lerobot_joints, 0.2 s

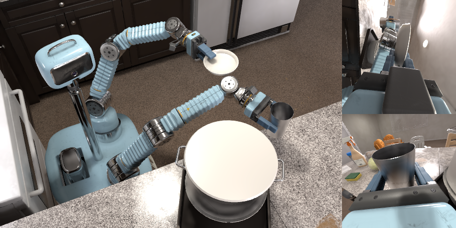R joints -13 22 -4 54 -96 69 -110, 621 -466 1087, 47 -88 -10, -88 -47 -1, 74. L joints -37 22 1 58 50 45 30, 497 -148 1155, 27 -96 -1, 0 -1 100, 27. Torso joints 253. Camera -6 -1071 2223, 20 56 -81, 93 -37 -3
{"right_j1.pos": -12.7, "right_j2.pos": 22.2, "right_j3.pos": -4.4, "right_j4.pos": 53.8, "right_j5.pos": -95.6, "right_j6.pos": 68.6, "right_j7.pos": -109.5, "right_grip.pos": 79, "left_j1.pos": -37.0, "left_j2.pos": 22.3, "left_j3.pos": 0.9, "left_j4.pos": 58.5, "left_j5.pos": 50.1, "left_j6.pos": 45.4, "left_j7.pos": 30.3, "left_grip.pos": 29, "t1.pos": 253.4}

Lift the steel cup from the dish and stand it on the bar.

{"right_j1.pos": -10.8, "right_j2.pos": 30.4, "right_j3.pos": -7.0, "right_j4.pos": 48.4, "right_j5.pos": -96.3, "right_j6.pos": 72.6, "right_j7.pos": -104.7, "right_grip.pos": 72, "left_j1.pos": -36.9, "left_j2.pos": 22.2, "left_j3.pos": 1.0, "left_j4.pos": 58.6, "left_j5.pos": 50.4, "left_j6.pos": 45.2, "left_j7.pos": 30.3, "left_grip.pos": 24, "t1.pos": 253.5}
